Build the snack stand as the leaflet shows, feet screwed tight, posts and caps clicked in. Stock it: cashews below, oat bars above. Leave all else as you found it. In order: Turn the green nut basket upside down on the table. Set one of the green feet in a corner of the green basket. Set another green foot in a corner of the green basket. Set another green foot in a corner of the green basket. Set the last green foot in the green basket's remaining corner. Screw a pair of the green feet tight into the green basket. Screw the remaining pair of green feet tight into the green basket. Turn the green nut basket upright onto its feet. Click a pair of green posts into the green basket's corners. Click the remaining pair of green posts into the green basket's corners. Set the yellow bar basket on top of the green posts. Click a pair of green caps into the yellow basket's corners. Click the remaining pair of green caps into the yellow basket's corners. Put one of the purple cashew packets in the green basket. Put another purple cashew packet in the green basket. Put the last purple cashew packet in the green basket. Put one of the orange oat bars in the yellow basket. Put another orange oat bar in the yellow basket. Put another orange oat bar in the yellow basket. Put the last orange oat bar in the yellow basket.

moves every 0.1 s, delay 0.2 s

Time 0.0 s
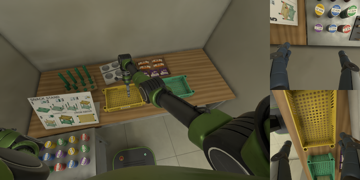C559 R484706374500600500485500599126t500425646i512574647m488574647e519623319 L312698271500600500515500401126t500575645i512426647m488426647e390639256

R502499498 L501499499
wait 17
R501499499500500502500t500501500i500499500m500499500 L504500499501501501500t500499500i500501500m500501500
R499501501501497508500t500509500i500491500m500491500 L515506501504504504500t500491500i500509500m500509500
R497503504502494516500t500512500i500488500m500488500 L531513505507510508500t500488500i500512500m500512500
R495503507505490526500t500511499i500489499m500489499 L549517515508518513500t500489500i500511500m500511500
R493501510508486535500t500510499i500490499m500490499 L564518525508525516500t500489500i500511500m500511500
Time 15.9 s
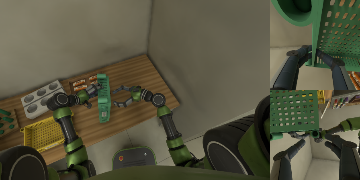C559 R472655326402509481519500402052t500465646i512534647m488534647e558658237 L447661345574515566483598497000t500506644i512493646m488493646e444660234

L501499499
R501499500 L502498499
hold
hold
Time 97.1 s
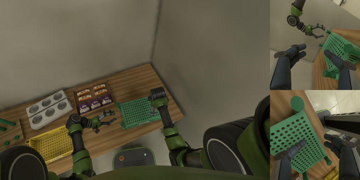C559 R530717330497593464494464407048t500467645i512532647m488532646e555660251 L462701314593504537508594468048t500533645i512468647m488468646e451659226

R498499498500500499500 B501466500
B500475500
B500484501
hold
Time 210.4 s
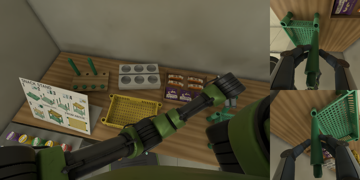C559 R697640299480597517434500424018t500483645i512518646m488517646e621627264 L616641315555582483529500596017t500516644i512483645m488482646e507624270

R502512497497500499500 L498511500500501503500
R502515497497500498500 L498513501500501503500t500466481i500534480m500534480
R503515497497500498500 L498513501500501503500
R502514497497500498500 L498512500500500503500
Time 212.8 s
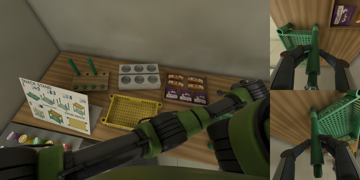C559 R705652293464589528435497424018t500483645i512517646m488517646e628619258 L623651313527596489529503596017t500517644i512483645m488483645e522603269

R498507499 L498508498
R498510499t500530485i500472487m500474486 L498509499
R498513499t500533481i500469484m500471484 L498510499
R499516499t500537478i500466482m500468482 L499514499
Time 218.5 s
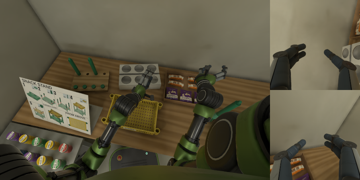C559 R599630360568495574560446441050t500466645i512532646m488533647e546658234 L514638353543486589523597505049t500534645i512467646m488467647e443660235

R417516528498477451500 L432496520478468461500
R417516525498478450500 L431495520479469461500
R416515523499478449500 L430493520479469461500
R416515520499478449500 L428493519479469460500
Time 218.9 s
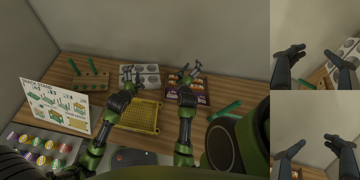C559 R572635370537468587535418454050t500466645i512532646m488533647e550657230 L492637360505498600562579498049t500534645i512467646m488467647e443660235

R415514517500477448500 L427492518480469460500
R415513515500477448500 L426492518480469460500
R415512512500477447500 L425492518480469460500
R415511510500477446500 L424492518480469460500
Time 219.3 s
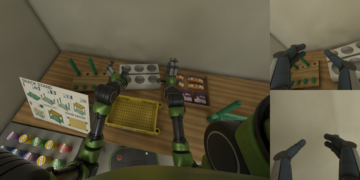C559 R544639376493458591495409458050t500466645i512532646m488533647e554658233 L468636366477525594589545510049t500534645i512467646m488467647e445659242

R415510508501477446500 L423493518480469461500
R415509506501476446500 L423494518480469461500
R415508505501476446500 L422495518480468461500
R415507505500475446500 L422497519480468461500
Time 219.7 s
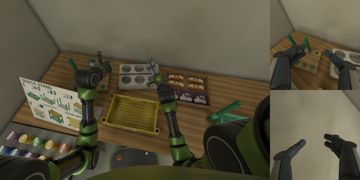C559 R516643379450475583456425451050t500466645i512532646m488533647e555659241 L443634372466557575593508536049t500534645i512467646m488467647e444657259

R414506507500474446500 L422499521480468461500
R414506508499473447500 L423502522480468461500
R413506512498473448500 L425505524479467462500
R413506515497473449500 L427509526479466463500
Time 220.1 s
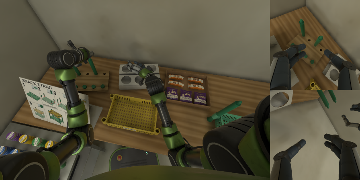C559 R488646381425513565437458435050t500466645i512532646m488533647e550659258 L418635378476585548573483567049t500534645i512467646m488467647e433649278

R413505520496472452500 L429514529479466464500
R413505524495472454500 L431519531479465465500
R417504528494474459500 L437524533480466467500
R422504531493476463500 L444528535481467470500
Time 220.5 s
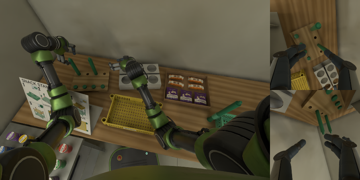C559 R460650386428556541445489417050t500466645i512532646m488533647e533652282 L396640386502598521534480592049t500534645i512467646m488467647e418636292

R429506530493479469500 L455532533483470474500
R439512528494483477500 L470537527486476480500
R451519522496488484500 L485538519491483487500
R466524515498493491500 L499536510495490494500
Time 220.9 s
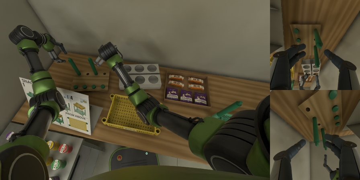C559 R436654395446582519465499406050t500466645i512532646m488533647e512633303 L380650397529596506496495600049t500534645i512467646m488467647e406619302

R479522508 L506528504
R490515503 L507517501
hold
hold
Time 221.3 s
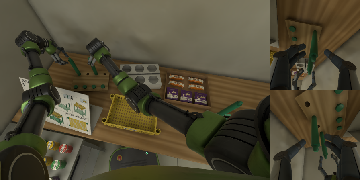C559 R426661399452587515471500404050t500466645i512532646m488533647e504622308 L380660399534594504487500599049t500534645i512467646m488467647e406617304

hold
R501500500
hold
hold
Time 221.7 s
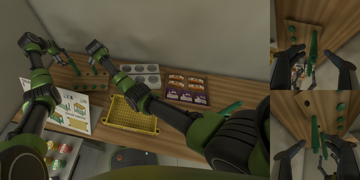C559 R426662399452587515471500404050t500466645i512532646m488533647e504622308 L380661400534594505487500599049t500534645i512467646m488467647e406617304

hold
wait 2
R504499499 L503498499
L504498499
hold
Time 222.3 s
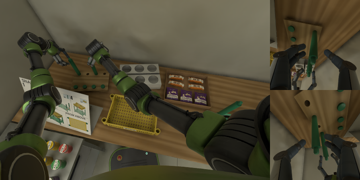C559 R426662399452587515471500404050t500466645i512532646m488533647e504622309 L380661400534594505487500599049t500534645i512467646m488467647e406617304

hold
hold
hold
R499505500 L504505498
R495511501 L507512498500500499500
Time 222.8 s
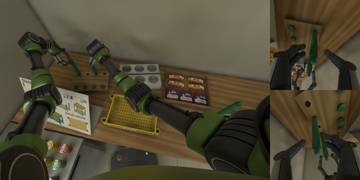C559 R427662400452587515471500404050t500466645i512532646m488533647e504623308 L381661400534594505487500599049t500534645i512467646m488467647e406617304

R491519502 L511521499
R488524503t500504500i500496500m500495500 L512527499t500496500i500504500m500504500
R489523503t500505500 L512526499t500495500m500505500
R491519502t500505500i500496500m500494500 L509521499t500495500i500505500m500505500
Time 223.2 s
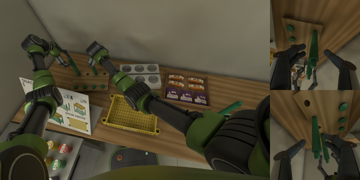C559 R424667401452587515471500404048t500467645i512532646m488532647e503620310 L383666400535594504488500599048t500533645i512468646m488468647e407619303

R495511501t500505500i500496501m500494500 L507513499t500495500i500505500m500505500
Rt500505500i500496501m500494500 Lt500495500i500504500m500505500
Rt500505500i500495500m500494500 Lt500495500i500504500m500505500
Rt500505500i500494500m500494500 Lt500495500i500504500m500505500
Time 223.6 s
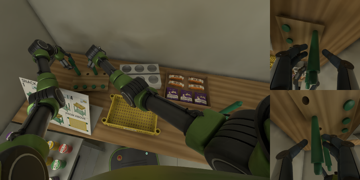C559 R421672401452587515471500404036t500473646i512527647m488525647e500616311 L385672400535594504487500599035t500526645i512474646m488474647e409620303

Rt500505500i500494500m500494500 Lt500495500i500504500m500505500
Rt500505500i500494500m500494500 Lt500495500i500504500m500505500
Rt500505500i500494500m500494500 Lt500495500i500504500m500505500
Rt500501500i500497500m500499500 Lt500498500i500504500m500502500
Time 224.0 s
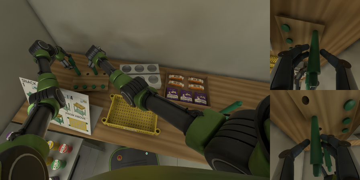C559 R421672401452587515471500404024t500479646i512520647m488518647e500615311 L385672400535594504487500599025t500520646i512478646m488480647e409621303

Rt500516493i500487495m500487495 Lt500501500i500504501m500500499
Rt500532482i500475488m500475487 Li500504500
Rt500541472i500466481m500466481 Lt500482493i500511496m500513495
R502497499t500539474 L501498499t500467483i500521490m500525490
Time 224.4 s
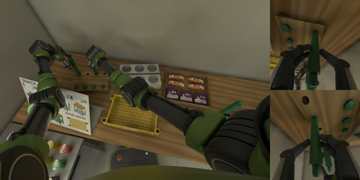C559 R421672401452587515471500404018t500482644i512518647m488516646e500615311 L385672400535594504487500599023t500521646i512482647m488480646e409621303

R502491499500500500500t500537475i500465482 L501492499t500468483i500522490m500525490
R502483499t500537476 L501484499i500523490
R502473499 L501473499t500471484m500525489
R501466499 L502466499
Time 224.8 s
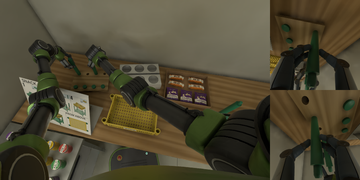C559 R421671401452587514471500404017t500483643i512519646m488516646e500615311 L385671400535594504487500599018t500517644i512482646m488482646e409620303

R501466499 L502465499
R501472498 L502471498
R501481498 L501481498
hold
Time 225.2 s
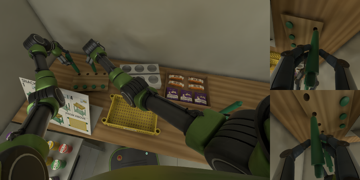C559 R421661401452587515471500404017t500483643i512519646m488516646e500616311 L385661400534594505487500599017t500516644i512482646m488482646e408620303

hold
L501497499
hold
hold
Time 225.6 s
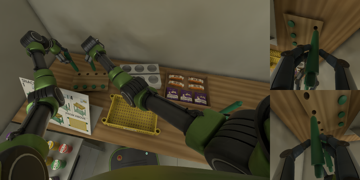C559 R421659401452587515471500404017t500483643i512519646m488516646e500615311 L385659400535594504487500599017t500516644i512482646m488482646e408619303

R502497498 L502497499
R502493498e499491502 L501493499e499490503
R502486499e499484502 L501486499e499483503
R502478499e499475502 L501478499t500472485i500523489m500526489e499475503
R502471499e499470502 L502471498e499470503
R502465498e498467502 L502465498e499467503
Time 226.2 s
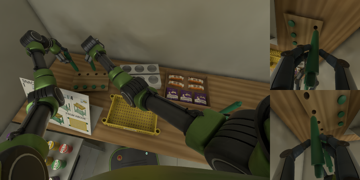C559 R421658401452587515471500404017t500483643i512519646m488516646e500615311 L385658400535594504487500599017t500516644i512482646m488482646e408618304

R502464498e498466502 L502464498e499466503
R501465498e498466502 L501465498e499465503
R501468499t500536477i500465481e498466502 L501467499e499466503
R501469499e498467502 L501469499e499467503
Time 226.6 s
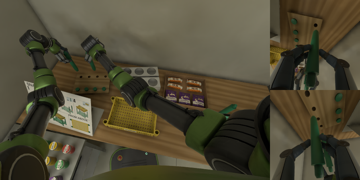C559 R421657401452587515471500404017t500483643i512519646m488516646e500614311 L385657400534594505487500599017t500516644i512482646m488482646e408618304

R502470499e499468502 L502470499e499468503
R502470499e499468502 L502470498e499468503
R502471498e499468502 L502471498e499468502
R502471498e499467502 L502470498e499467502
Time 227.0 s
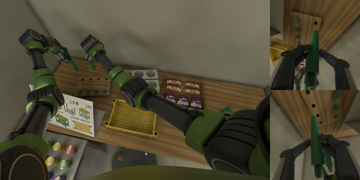C559 R421657401452587515471500404017t500483643i512519646m488516646e500614311 L385657400535594504487500599017t500516644i512482646m488482646e408617304

R502470498e499466502 L501470498e499466503
R502469499e499465502 L501468499e499465503
R502469499e499465502 L501469499e499465503
R502472499e499466502 L502472499e499466503
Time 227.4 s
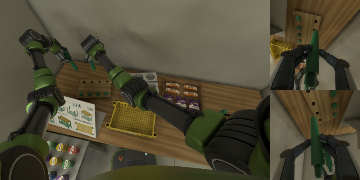C559 R421657401452587515471500404017t500483643i512519646m488516646e500614311 L385657400535594504487500599017t500516644i512482646m488482646e408618304

R502478499e499470502 L502478498e499471502
R502486498 L502486498
hold
hold
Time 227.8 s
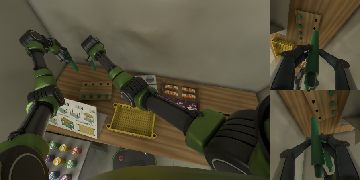C559 R421658401452587515471500404017t500483643i512519646m488516646e500615311 L385658400535594504487500599017t500516644i512482646m488482646e408618303

hold
R501498499
Lt500473486m500526488 B495499496
B485497487
R503497497 B471496475
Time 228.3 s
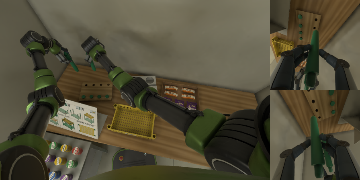C559 R421659401452587515471500404017t500483643i512519646m488516646e501616310 L385659400535594504487500599017t500516644i512482646m488482646e409619303

B459495465
Rt500536478i500464480m500466481 B448494456
B442492451
B438492447
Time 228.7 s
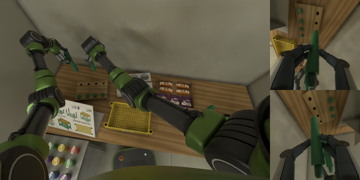C560 R422659400452587514471500404017t500483643i512519646m488516646e505617305 L386659398535594504488500599017t500516644i512482646m488482646e412620299

B439493447
B442494450
B449494456
B458495463
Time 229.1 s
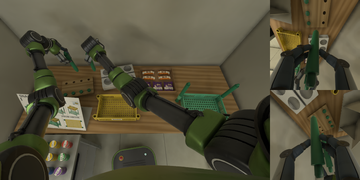C559 R420658401452587515471500404017t500483643i512519646m488516646e501616309 L385658400534594505487500599017t500516644i512482646m488482646e409619303

B470496473
B483498485
hold
hold
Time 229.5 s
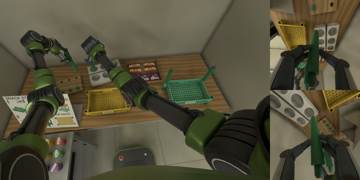C559 R420658402452587515471500404017t500483643i512519646m488516646e499615313 L385658401534594505487500599017t500516644i512482646m488482646e407619306

hold
hold
hold
hold
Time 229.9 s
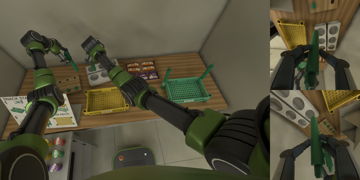C559 R421659401453587514471500404017t500483643i512519646m488516646e501615310 L385659400535594504487500599017t500516644i512482646m488482646e409619302

hold
hold
Rt500535479
hold
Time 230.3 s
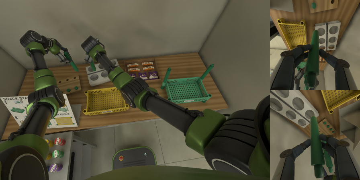C559 R421658401452587515471500404017t500483643i512519646m488516646e500616312 L385658400534594505487500599017t500516644i512482646m488482646e408619304

hold
Lt500473487i500524489m500527488
hold
R503498498500501501500 L503498497500501501500
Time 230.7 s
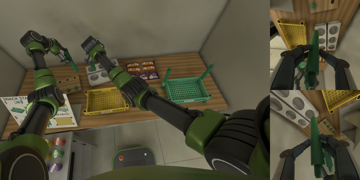C559 R421659401452587514471500404017t500483643i512519646m488516646e501616311 L385659400535594504487500599017t500516644i512482646m488482646e409619303

R511501499500506507500 L512499496501507506500
R523504500499514514500 L524501495502515513500
R539508499498523524500 L540502492503526521500t500471486i500525488m500528487
R551510498497530531500 L553502489504534528500
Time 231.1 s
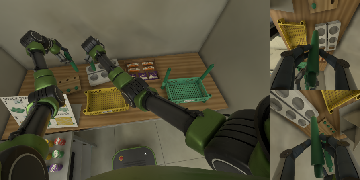C559 R422659402450585516468499405017t500483643i512519646m488516646e503620310 L387658400532595504491499600017t500517645i512483646m488482646e411621303

R560511495497534537500 L561502487504540532500t500470484i500526487m500529486
R564510493497536539500 L564503485505542534500t500469483
R566510491498537540500 L563504485505543534500t500468483i500527486m500530485
R566509490498537540500 L562505485505544533500t500468482i500528486
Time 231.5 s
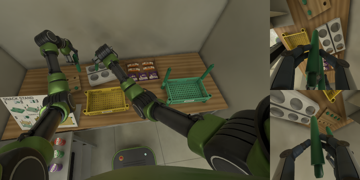C559 R437662402432566533443480421017t500483643i512519646m488516646e519639298 L402660396502600501528498596017t500517645i512483646m488482646e424631299

R567509488498537541500 L560505485506544533500t500467481i500528485m500531484
R568507487498537542500 L560505485506545532500t500466481i500529485
R569507486498536542500 L560506484506545532500
R569505485499536542500 L560506484506546531500
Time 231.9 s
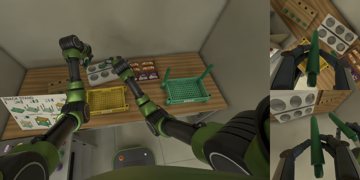C559 R458664400429535561431449448017t500483643i512519646m488516646e533652283 L420662393469594514569512572017t500517645i512483646m488482646e438641291

R570505484499536542500 L560506483506546531500t500463477i500531482m500534481
R570504484499536542500 L559506484507546530500i500532482m500535480
R570503483500536542500 L558506484507546530500m500535481
R569502483500535542500t500535480i500464479m500466480 L557506484507546529500
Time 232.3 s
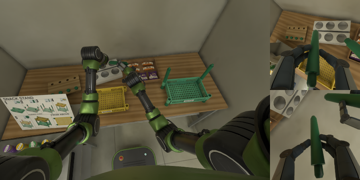C559 R480666396449508585447419475017t500483643i512519646m488516646e543658268 L439663389452578541587536532017t500517644i512483645m488483646e447649279

R570502483501535543500 L557506484506547529500
R571501483501535543500 L556506484506547529500
R571500483501536543500 L556506485506547528500
R571499483502536543500 L555506485507548528500
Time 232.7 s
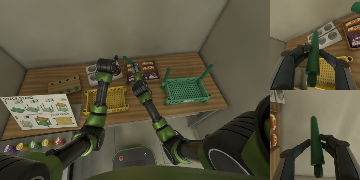C559 R503666392485492599483402490017t500483644i512518646m488515646e549659258 L457665385459558570577563493017t500517644i512483645m488483646e451654268

R571499483502535543500 L555506485507548528500
R570499483502535543500 L554506485507548528500
R570498483503535543500 L554505486507548527500
R571497484503535542500 L554505487507548527500
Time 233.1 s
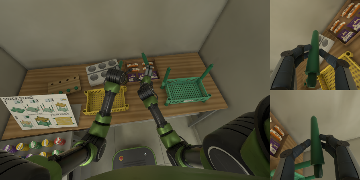C559 R527666387528495596526404487017t500483644i512518646m488515646e552660253 L475667382485543589541584466017t500517644i512483645m488483646e451656260

R571497484503535542500 L554505487506548527500
R571497485503535542500 L554505487506548527500
R570497485504535543500 L555505487506549527500
R570497486504535543500 L555505488506549527500
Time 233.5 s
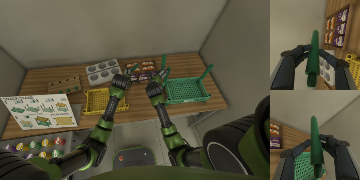C559 R551666383560514579559425469017t500483644i512518646m488515646e553660252 L494668378521538590494592462017t500517644i512483645m488483646e453656258

R570496486504535542500 L555504488506549527500
R571497487503535542500 L555503489506549527500
R570497487503535542500 L555503489506549527500
R570498488503535542500 L555503489506548527500
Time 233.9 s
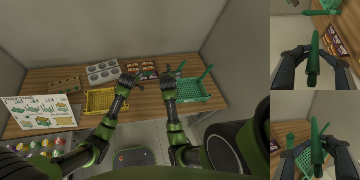C559 R574666378572545553569459441017t500483644i512518646m488515646e552660256 L512670375554545572451586483017t500517644i512483645m488483646e457654263

R569499488503535541500 L556503489506548527500
R569500489503535541500 L556503489506548527500
R569501489503536541500 L557502488506549528500
R568502490502536541500 L557502488506548528500
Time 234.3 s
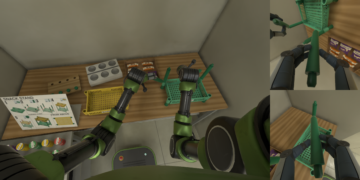C559 R596667374559575528553490416017t500483644i512518646m488515646e556658268 L531672371569560541429567522017t500517644i512483645m488483646e465649273

R567504490502536541500 L557502488506548528500
R565506491501535541500 L557503488506547527500
R563508491500536541500 L551506489506542524500
R561510492499535540500 L542510490505535521500
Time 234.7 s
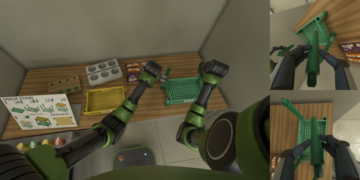C559 R617669371527596512515508402017t500483644i512518646m488515646e569654280 L549674367561579510435542563017t500517644i512483645m488483646e479638283

R553515493499532536500 L527515493503523514500
R542519494499526529500 L513517495502513507500
R526521496499518519500 L504514497
R513520497
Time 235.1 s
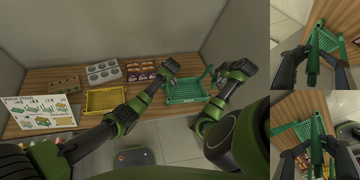C559 R635674369487599508475505403017t500483644i512518646m488515646e584647287 L561678364542590494455527585017t500517644i512483645m488483646e488628287

R503514498
R500508499
hold
L499499499
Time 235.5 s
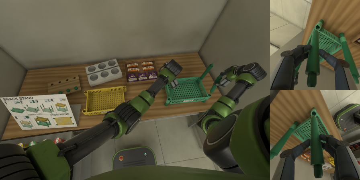C559 R640680369476597509463500407017t500483644i512518646m488515646e587645287 L562681364541591493457526586017t500517644i512483645m488483646e489628287

hold
hold
hold
hold
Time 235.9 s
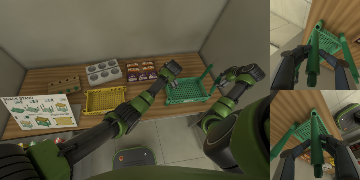C559 R640681369476597509463500407017t500483644i512518646m488515646e587645287 L562681364541591493457526586017t500517644i512483645m488483646e489628287

R497498498t500535480i500463478 L497499498
R496498498 L496499498
L496499499
Lm500535480
